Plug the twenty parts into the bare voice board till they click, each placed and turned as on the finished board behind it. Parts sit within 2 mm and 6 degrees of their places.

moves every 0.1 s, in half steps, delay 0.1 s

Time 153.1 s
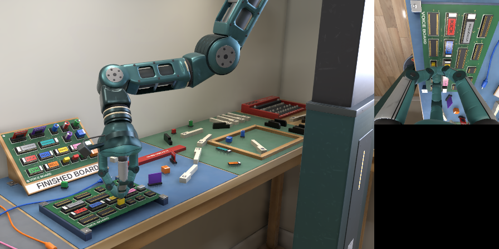C517 R469606470500600500469500595000t500494652i506503653m494504653e523535512

Rt500514492i480489486m519489487
R499500498t500506496i489494493m510494493
Rt500502499i495497497m504497497
R502500499
Rt500502498
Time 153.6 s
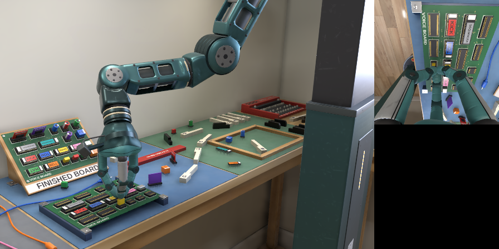C517 R469606470500600500469500595000t500493652i507504654m493504653e523535512

hold
Rt500501499i496498497m503498498
R500496500t500493500i505503499m495503499
R500492500t500484501i514508500m487508500
R500488500t500482501i516509500m485509500
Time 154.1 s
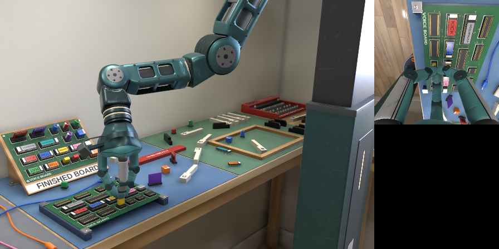C517 R469606469500600500469500595005t500489652i509505653m491505652e523535512

R501486504500502500500t500488500
R500484507500506500500
R499482523500516500500t500499500i502501500m498501500
R496480545500528500500
R494484571500542500500t500501500
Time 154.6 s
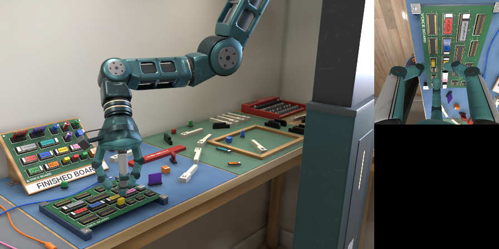C517 R469602473500600500476500597037t500473652i523513653m477513653e526537515

R493490589500558500500i499499500m501500500
R491496600500570500500t500501500
R489500601500578500500
R491502600500580500500
R492502597500578500500
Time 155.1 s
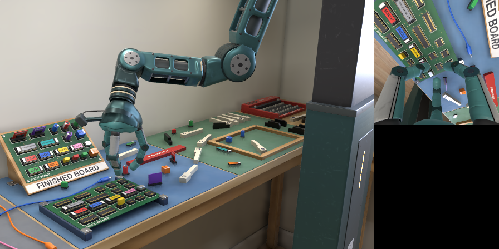C517 R466600496500600499533500594035t500475652i522513653m478513653e538542525

R492506597503574500500
R492514597503568500500
R493520582503556500500
R495524555500536500500
R497526530501520502500
